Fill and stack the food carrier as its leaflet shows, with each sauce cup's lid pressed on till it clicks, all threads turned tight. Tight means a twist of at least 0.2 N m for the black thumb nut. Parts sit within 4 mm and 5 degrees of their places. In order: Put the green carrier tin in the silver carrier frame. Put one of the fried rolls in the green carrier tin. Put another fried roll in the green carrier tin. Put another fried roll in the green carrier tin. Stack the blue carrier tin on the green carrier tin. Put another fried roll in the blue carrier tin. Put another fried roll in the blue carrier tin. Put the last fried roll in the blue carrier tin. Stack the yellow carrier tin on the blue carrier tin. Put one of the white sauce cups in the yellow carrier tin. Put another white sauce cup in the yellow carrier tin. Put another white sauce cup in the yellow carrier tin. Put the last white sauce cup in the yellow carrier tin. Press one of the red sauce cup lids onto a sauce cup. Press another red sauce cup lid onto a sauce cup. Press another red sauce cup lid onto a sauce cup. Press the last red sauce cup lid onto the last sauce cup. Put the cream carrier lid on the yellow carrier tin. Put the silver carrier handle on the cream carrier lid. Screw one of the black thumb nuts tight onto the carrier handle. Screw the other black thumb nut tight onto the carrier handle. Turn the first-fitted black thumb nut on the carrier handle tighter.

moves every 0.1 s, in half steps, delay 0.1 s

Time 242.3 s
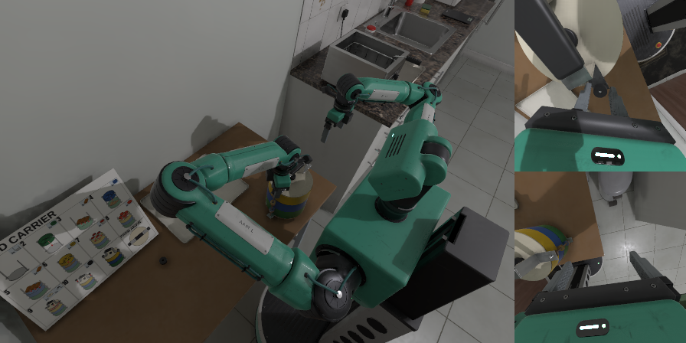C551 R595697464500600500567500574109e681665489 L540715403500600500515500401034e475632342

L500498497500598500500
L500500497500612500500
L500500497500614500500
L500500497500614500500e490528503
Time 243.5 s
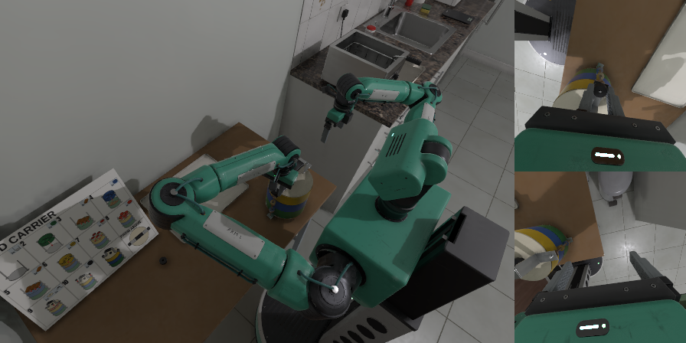C551 R596697464500600500567500574109e682665489 L540715403500600501426500567025e469649343

L498500497500616503500
L498500497501616502500
L498500497501608502500e498514501
L498500497501582502500
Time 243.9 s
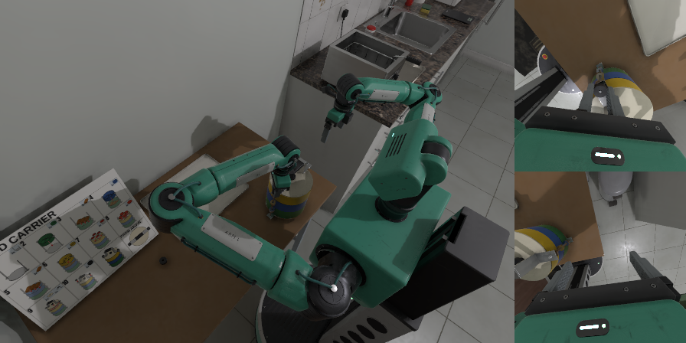C551 R596697464500600500567500574109e681665489 L540715403501600501505499600025e468654344

L498500497501554502500
L498500497501540502500
L498500497501538502500
L499500498501538502500
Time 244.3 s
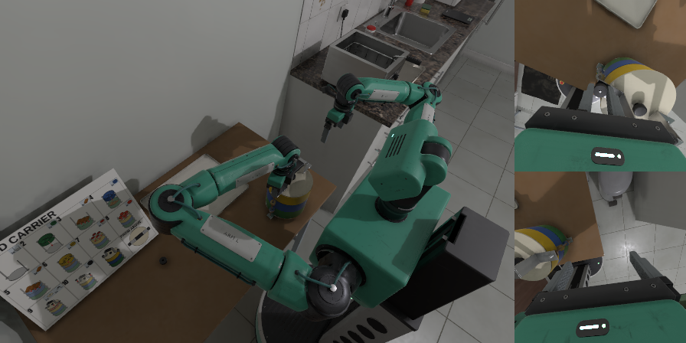C551 R596697464500600500567500574109e681665489 L540715403501600500545499589025e468656344

L499500498501544502500
L499500498501570502500
L498500497500600500500e498514501
L498500497500614500500
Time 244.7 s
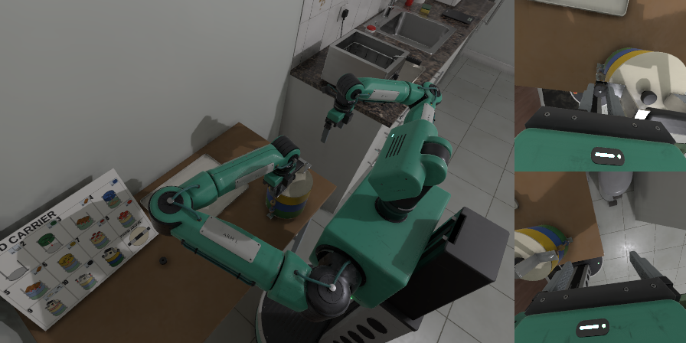C551 R595697464500600500567500574109e681665489 L540715403501600500574499567025e467658344

L499500498501614502500
L499500498501616502500
L499500498501608502500e500512503
L500500497501566502500
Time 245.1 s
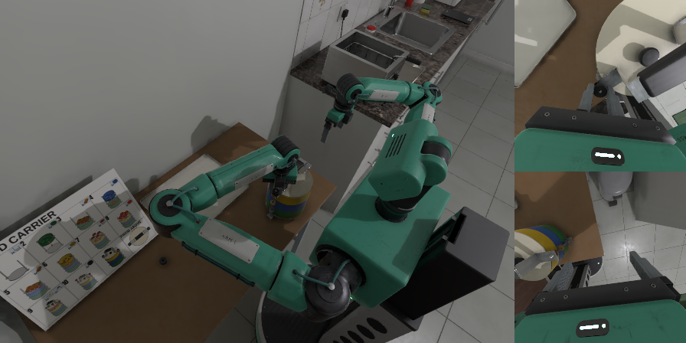C551 R595697464500600500567500574109e681665489 L540715403501600500597499477025e467662345

hold
L500500497500504500500
hold
hold
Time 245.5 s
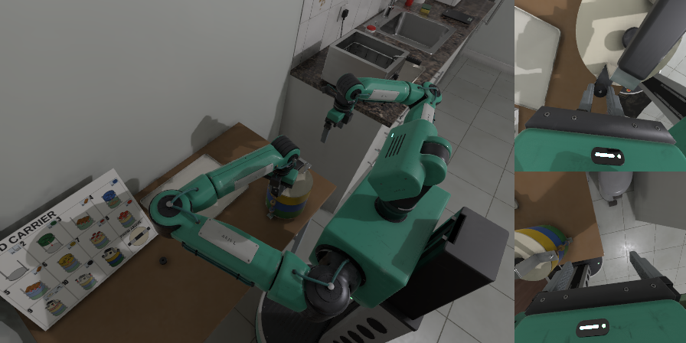C551 R595697464500600500567500574109e681665489 L540715403501600500591499458025e467662345

L500500497500450500510
L500500497500402500500
L500500497500386500500e500482497
L500498497500384500500
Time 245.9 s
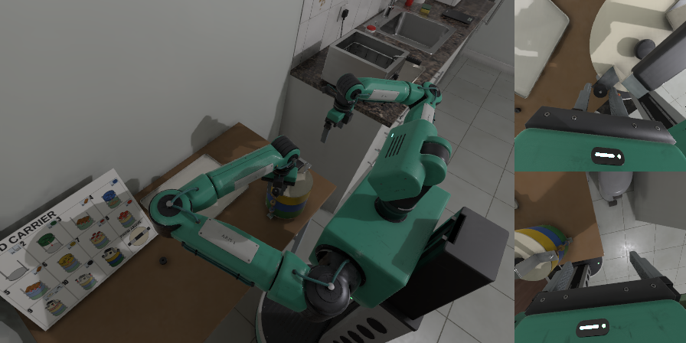C551 R595697464500600500567500574109e682665489 L540715403501600500600499504035e467660345

L500498497500384500500
L500498497502386499500
L499498498502386499500e501482494
L499498498500386500500
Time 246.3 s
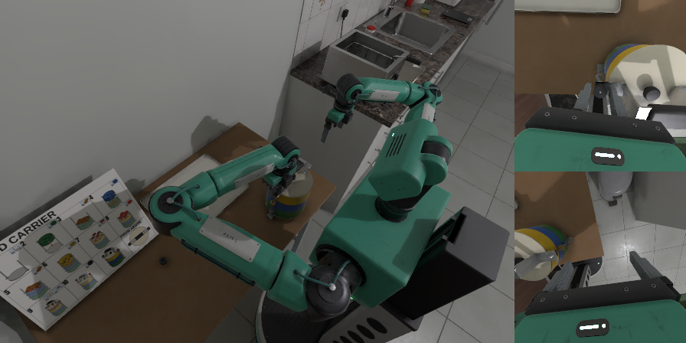C551 R595697464500600500567500574109e682665489 L540715403501600501560499580035e467656344

L500498497500386500500
L500498497500386500500
L500498497500384500500e503478498
L500498497502384499500
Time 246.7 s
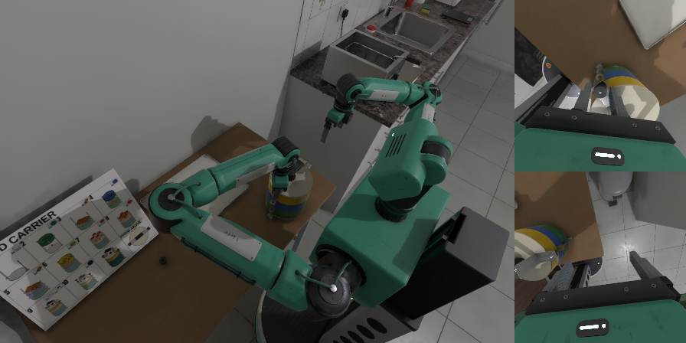C551 R595697464500600500567500574109e682665489 L540715403500600500476500597035e468652344

L500498497502384499500
L500500497500386500500e508474501
L500498497500386500500
L500498497500384500500
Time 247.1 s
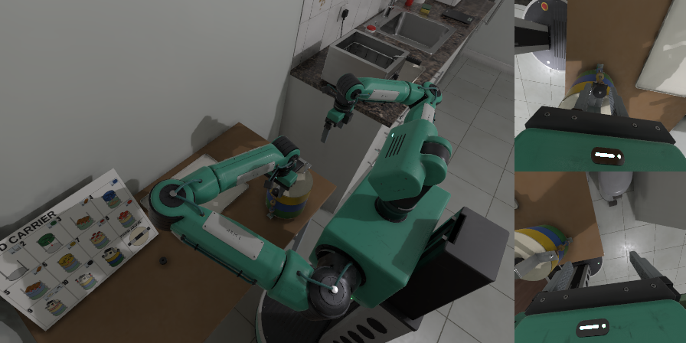C551 R595697464500600500567500574109e681665489 L540715403500600500410500544035e470646343

L500498497500384500500
L500498497502386499500
L500498497502384499500e508474497
L500498497500384500500
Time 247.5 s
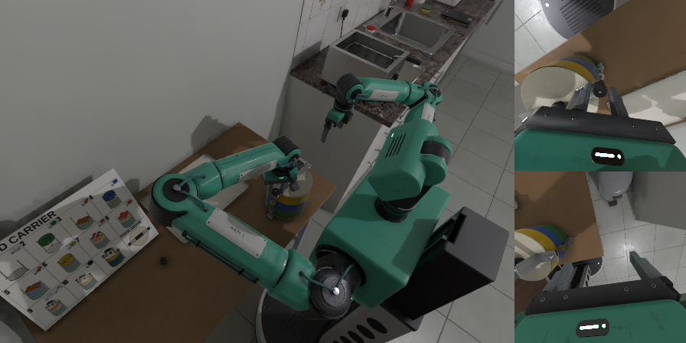C551 R595697464500600500567500574109e682665489 L540715403500600500409500458035e471641343

L500498497500384500500
L500500497500386500500
L500498497500384500500e514466499
L500498497500394500500
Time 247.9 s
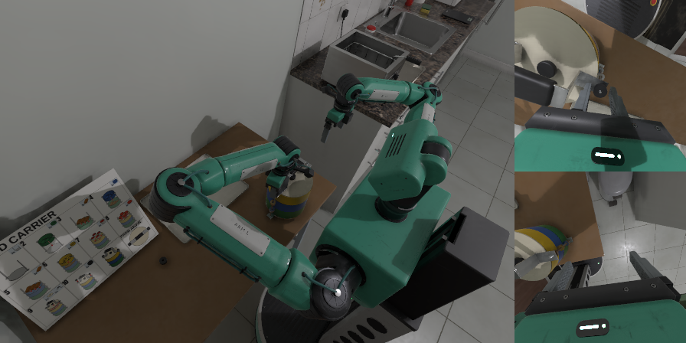C551 R595697464500600500567500574109e682665489 L540715403500600500475500403035e474634343

L500498497500436500500
L500498497500478500500
L500498497500496500500
hold
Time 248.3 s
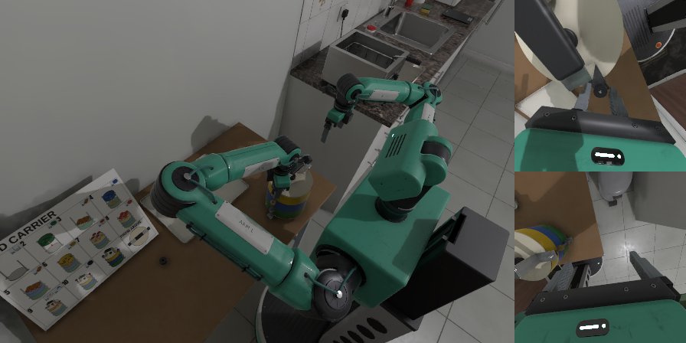C551 R595697464500600500567500574109e681665489 L540715403500600500515500401035e475632343

hold
L500500497500550500466
L499500496500598500500
L498498497500614500500
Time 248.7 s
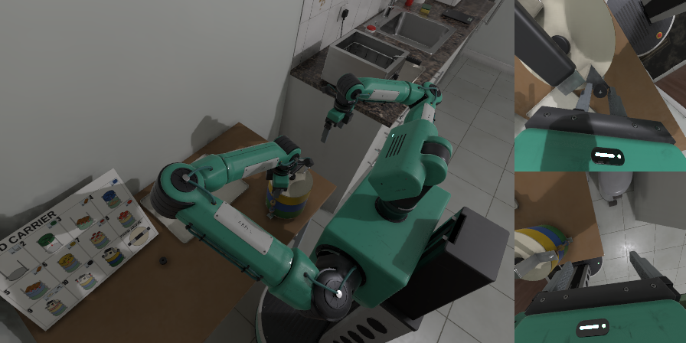C551 R596697464500600500567500574109e682665489 L540715403500600500479500402025e473635343

L499498498500616500500e488528501
L499498498501616502500
L499498498501614502500
L499498498500614500500
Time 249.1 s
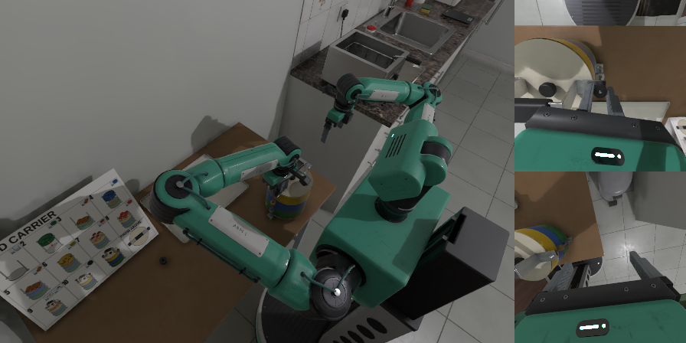C551 R596697464500600500567500574109e681665489 L540715403500600500416500445024e472640343

L499498498500614500500e491526502
L499498498500614500500
L500498497500616500500
L500498497500616500500e497520502
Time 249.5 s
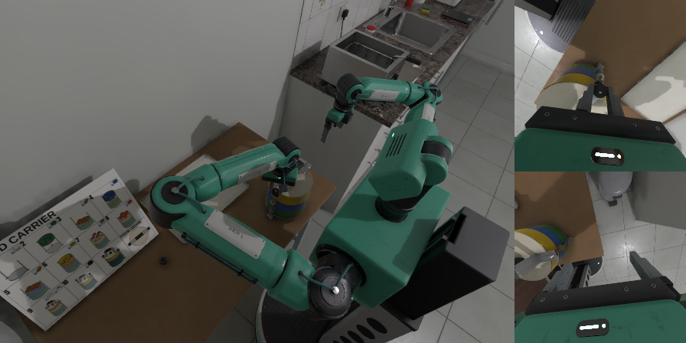C551 R595697464500600500567500574109e682665489 L540715403500600501408500540024e469648343

L500500497500614500500
L500500497500614500500
L500500497500616500500
L500500497500616500500e497520502
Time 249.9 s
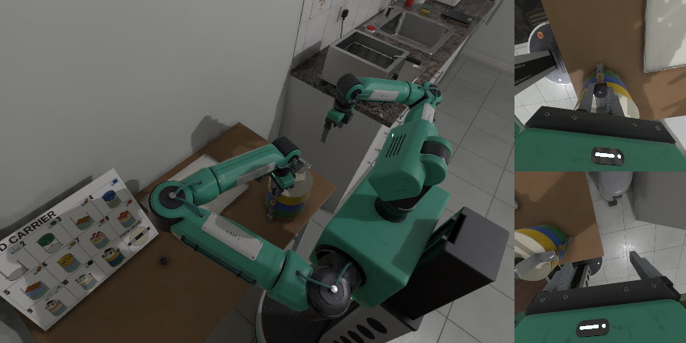C551 R595697464500600500567500574109e682665489 L540715403500600501472499596024e468653344

L500500497501616502500
L500500497501616502500
L500500497500614500500
L500500497500614500500e500514503
